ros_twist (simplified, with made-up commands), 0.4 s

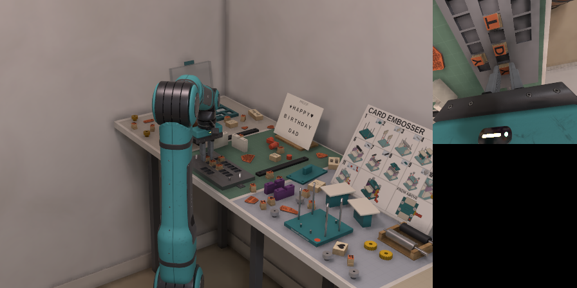R 538 229 830, 0 0 -100, -93 36 0, 19. Camera -1311 -1061 1904, 75 51 -41, 56 -83 0

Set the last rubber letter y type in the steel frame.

twist: {linear: {x: -0.001, y: 0.000, z: -0.001}, angular: {x: 0.00, y: 0.00, z: 0.00}}
gripper: {position: 0.034}
